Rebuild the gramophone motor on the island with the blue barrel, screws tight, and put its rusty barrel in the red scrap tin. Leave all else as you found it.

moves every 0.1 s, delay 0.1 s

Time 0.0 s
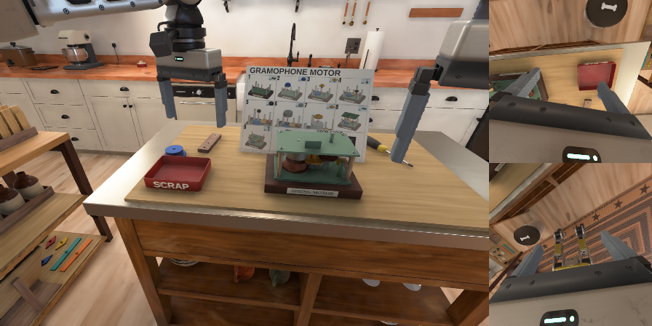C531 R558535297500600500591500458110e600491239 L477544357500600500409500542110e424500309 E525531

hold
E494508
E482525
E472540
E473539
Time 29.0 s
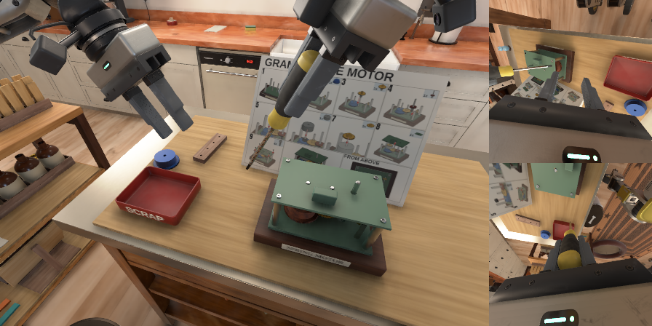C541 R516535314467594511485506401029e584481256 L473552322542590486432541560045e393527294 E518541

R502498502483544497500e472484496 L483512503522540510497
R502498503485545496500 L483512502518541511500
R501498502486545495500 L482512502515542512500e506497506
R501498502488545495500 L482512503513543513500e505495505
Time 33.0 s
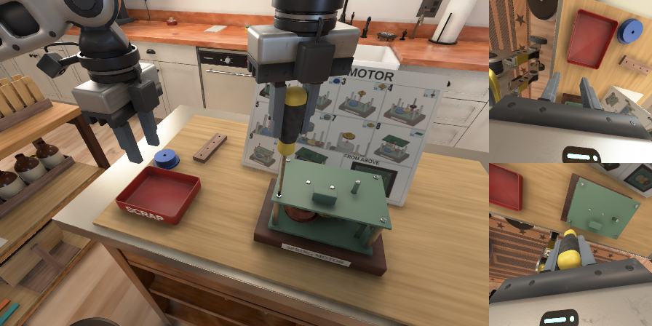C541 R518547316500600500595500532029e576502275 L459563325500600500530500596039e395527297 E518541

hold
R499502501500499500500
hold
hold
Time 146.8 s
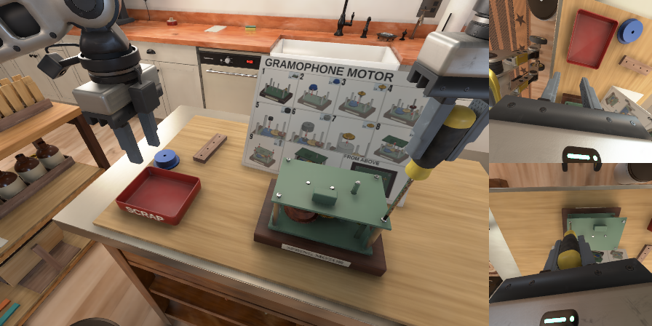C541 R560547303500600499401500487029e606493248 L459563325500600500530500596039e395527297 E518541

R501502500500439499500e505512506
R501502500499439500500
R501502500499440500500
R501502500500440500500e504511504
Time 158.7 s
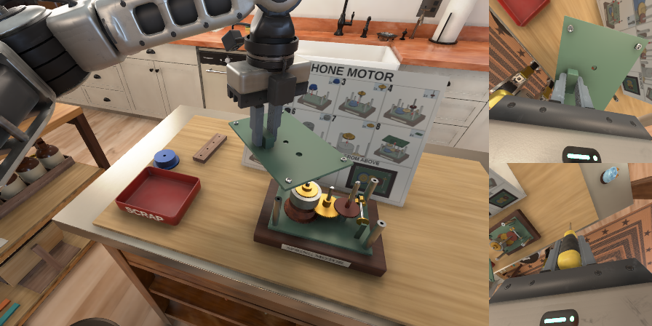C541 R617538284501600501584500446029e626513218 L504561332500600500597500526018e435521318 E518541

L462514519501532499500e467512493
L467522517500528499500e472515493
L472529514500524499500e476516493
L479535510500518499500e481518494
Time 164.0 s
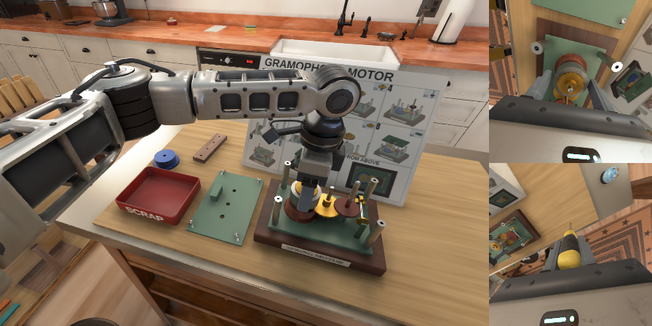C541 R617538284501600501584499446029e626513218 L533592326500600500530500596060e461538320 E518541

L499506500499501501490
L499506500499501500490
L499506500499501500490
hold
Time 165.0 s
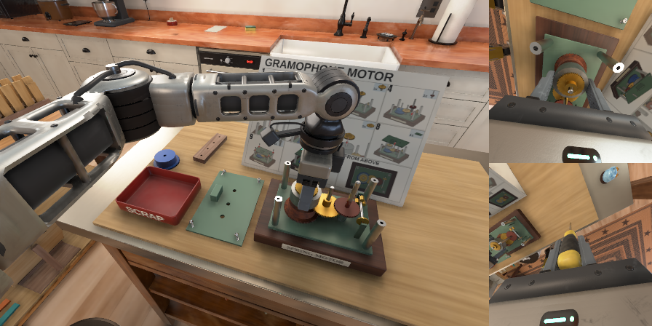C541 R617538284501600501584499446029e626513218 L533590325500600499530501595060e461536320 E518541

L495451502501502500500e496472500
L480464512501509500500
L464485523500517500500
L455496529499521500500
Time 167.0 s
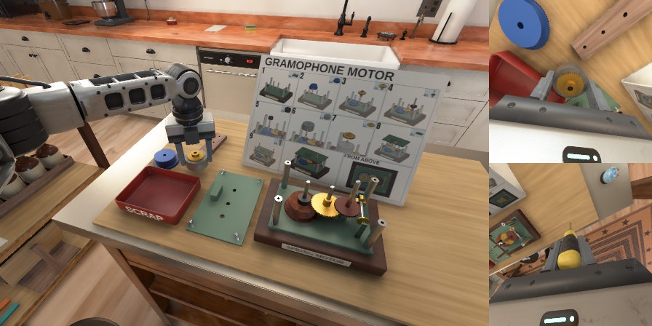C541 R617537284501600501584499446029e626513218 L469607365500600499598500522060e420544314 E518541

L501512500
L501505500
hold
hold
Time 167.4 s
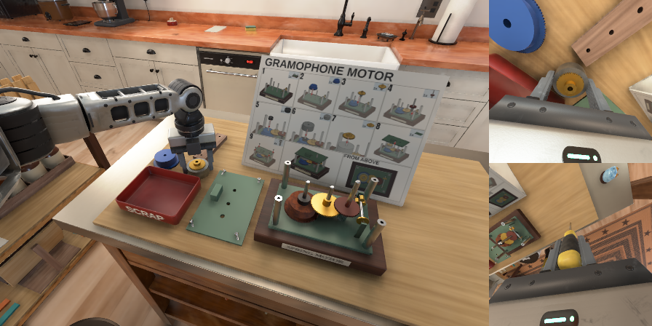C541 R617537284501600501584500446029e626513218 L469611366500600500598500522060e420545314 E518541

L500503500
L501502500500500500516
L501501500
hold
hold
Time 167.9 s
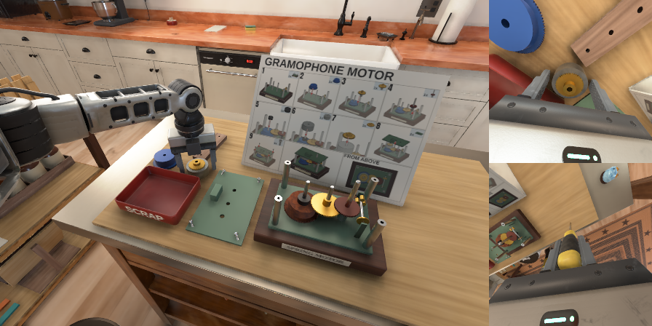C541 R617537284501600501584499446029e626512218 L469611365500600500598500522076e420545314 E518541

L500497499
L500484500
L501469499
L505456497500498500500
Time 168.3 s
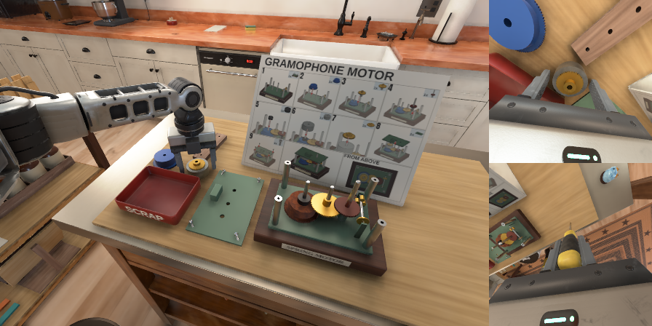C541 R617537284501600501584499446029e626512218 L470604365500600500598500522076e419543314 E518541

L510451494500496500495
L519451490500493500500e506480504
L528457485500490501494e512480506
L537467480500487500500e519485508
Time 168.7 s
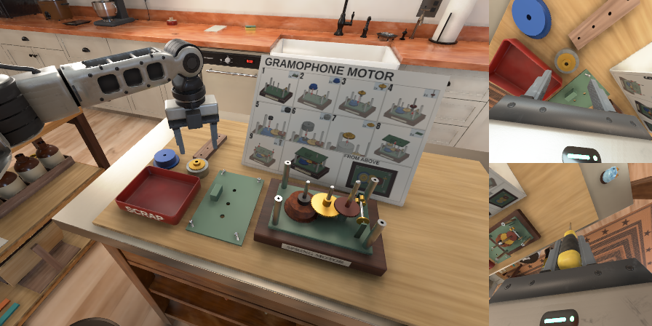C541 R617538284501600501584499446029e626513218 L476586362500600500596500530066e422535315 E518541

L542478476499485500494e522492508
L546487474499484500500e526493508
L548494474500483500494
L549498474500482500500
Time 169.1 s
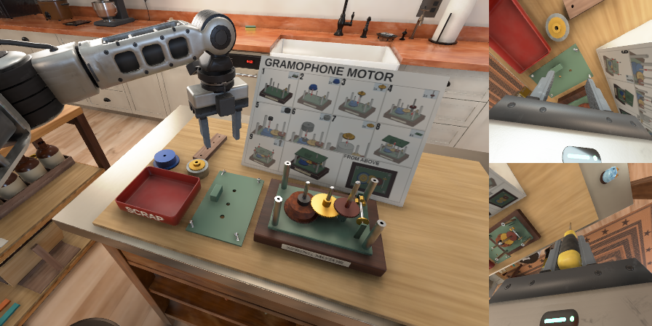C541 R617537284501600501584499446029e626512218 L497577350500600500585500553054e433531319 E518541

L549499473500482500494
L548501473499483500500
L548501474499483499493
L548500474500482499500
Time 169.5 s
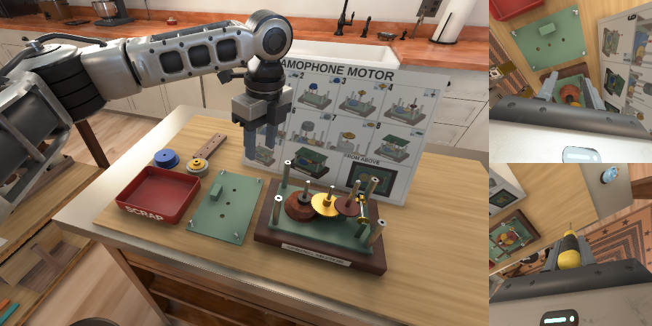C541 R617537284501600501584499446029e626512218 L515577340500600500571501571041e449532321 E518541

L548500473500482500495e542496498
L548501473500483500500e545496495
L548504474500483500494e544498492
L547509474500483500500
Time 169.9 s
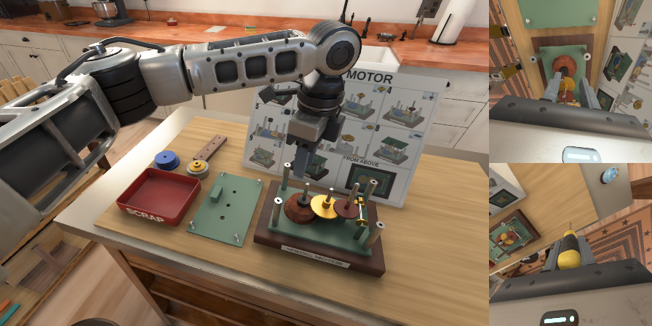C541 R617539284502600501584499446029e626513218 L536579329500600500550500587030e468532319 E518541

L544512476500484499500
L531518483500489499500
L517520490500494500500
L506516497500497500500
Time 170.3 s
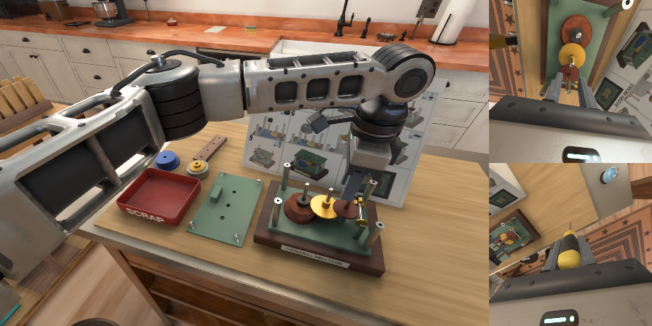C541 R617539284501600501584499446029e626513218 L552586319499600500531501595030e481536314 E518541

L502510499
hold
hold
L500500500501500500470
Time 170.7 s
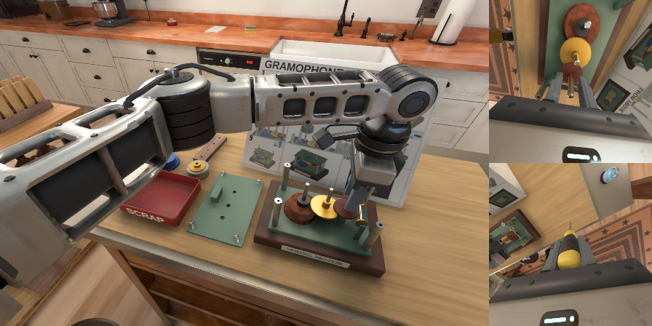C541 R617539284501600501584499446029e626513218 L553589319500600499530501595030e481537314 E518541

hold
hold
hold
hold
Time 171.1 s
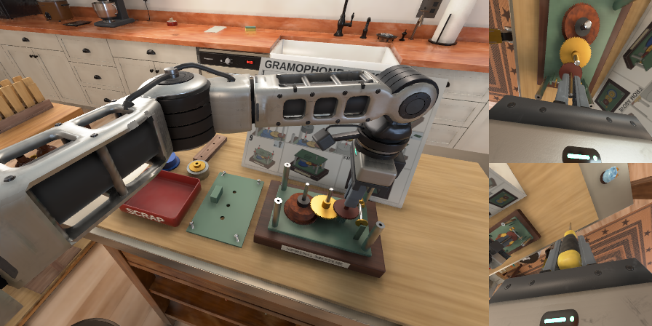C541 R617539284501600501584499446029e626513218 L553589319500600500530500595008e481537314 E518541

hold
R500497500 L499485500
L499471500
L500459500
L500454499
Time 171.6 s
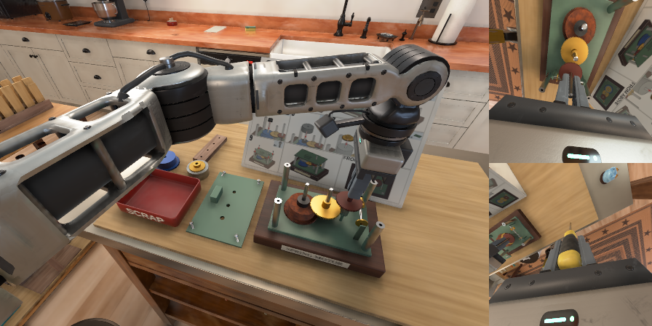C541 R617538284501600501584500446029e626513218 L553578319500600500530500595008e482532314 E518541

L502453495
L504458488
L509473473e509483493
L513490459e511486492
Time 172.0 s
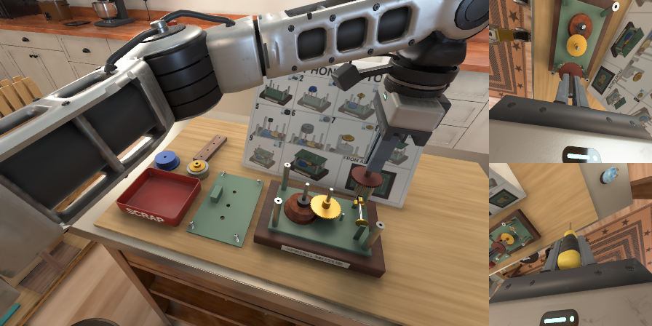C541 R617538284501600501584499446029e626513218 L555561313500600500530500595008e485523311 E518541

L514500452e513488490
L514504453e515494490
L513514457e515503491
L512525462
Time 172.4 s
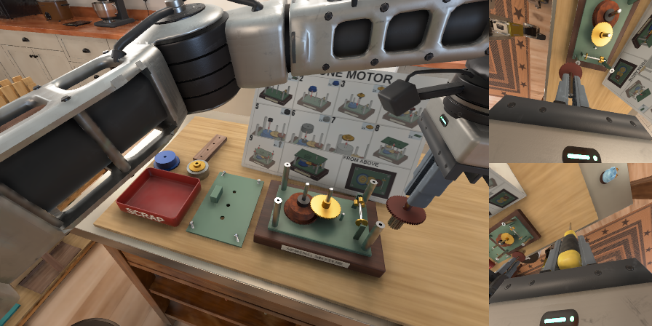C541 R617538284501600501584499446029e626513218 L561564294500600501530499595008e491521307 E518541

L509535471
L506542479
L504547487
L502547493
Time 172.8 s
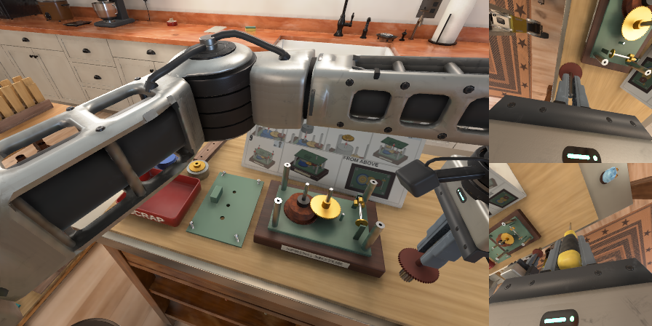C541 R617538284501600501584499446029e626513218 L564581284500600500530500595008e495530305 E518541

L501542497
L500534499
L500522500
L500512500
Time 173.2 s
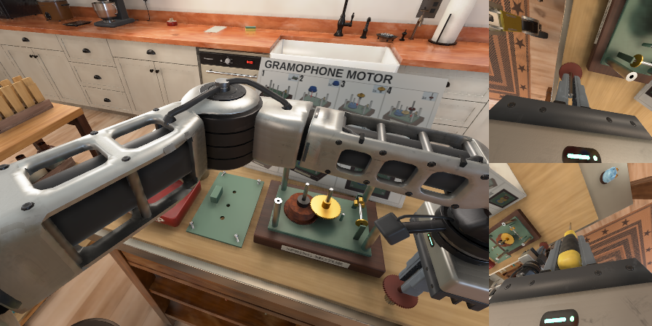C541 R617538284501600501584499446029e626513218 L564596283500600500530500595008e496538305 E518541

L500505500
hold
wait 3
L500501500
hold
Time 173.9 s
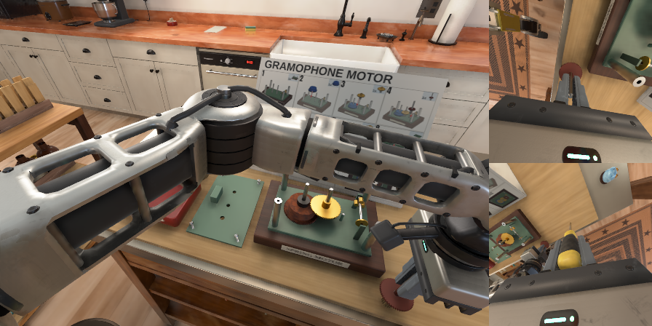C541 R617538284501600501584499446029e626513218 L564598283500600500530500595008e496539305 E518541

L500501500
hold
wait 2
L500500500499500500520
hold
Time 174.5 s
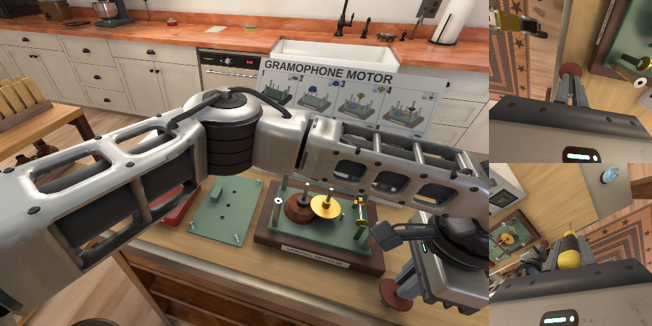C541 R617538284501600501584499446029e626513218 L564598283500600500530500595010e496539305 E518541

hold
hold
L500493500
L500481500
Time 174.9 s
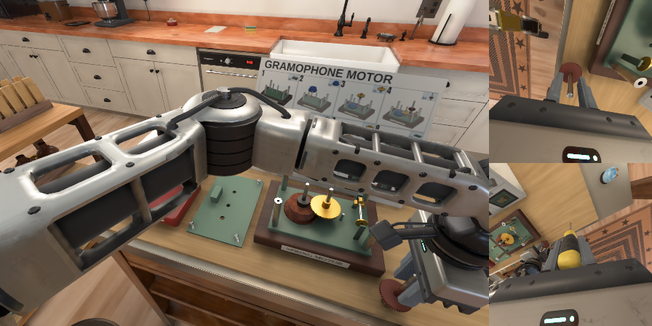C541 R617538284501600501584499446029e626513218 L564597283500600499530501595028e496539305 E518541

L499469502
L498460504
L493459512
L487465524
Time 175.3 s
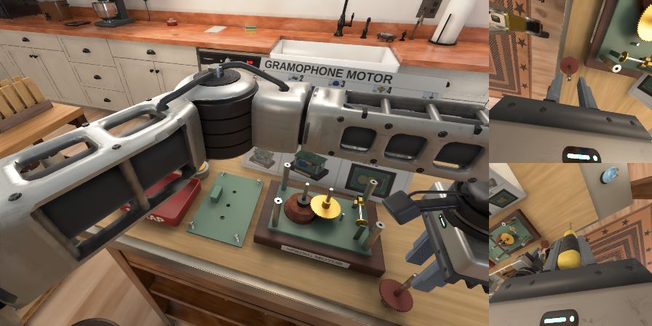C541 R617538284501600501584500446029e626513218 L562580287500600500530500595028e494531306 E518541

L482477535500500500503
L479489541
L477497544
L477500544e474497513
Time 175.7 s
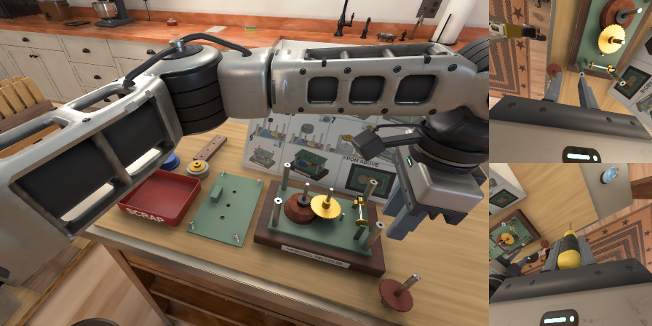C541 R617538284501600501584500446029e626513218 L554575302500600499530501595031e483529313 E518541

L477503544
L478506543501500500500
L482518535501500500503
L489533522
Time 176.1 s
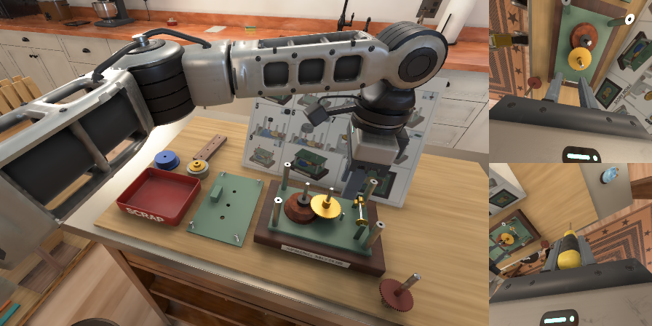C541 R617538284501600501584500446029e626513218 L545579319500600500530500595034e473530317 E518541

L495539510
L498535503
L499526500
L500515500
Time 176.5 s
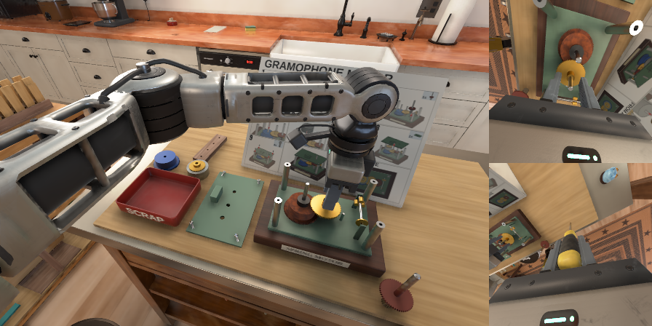C541 R617538284501600501584499446029e626513218 L544593322500600500530500595034e472538317 E518541

L501507500
hold
hold
L500500500500500500466
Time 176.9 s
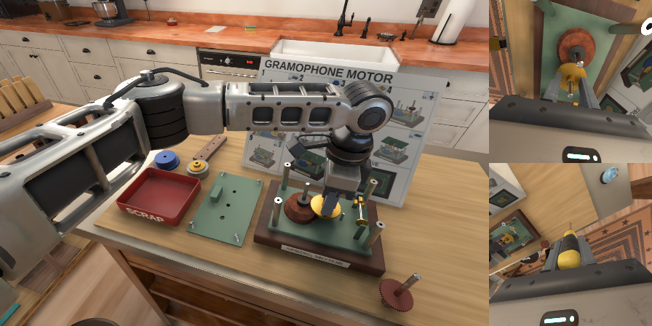C541 R617538284501600501584499446029e626513218 L544595322500600500530500595034e472539317 E518541

hold
hold
hold
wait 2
L500486500
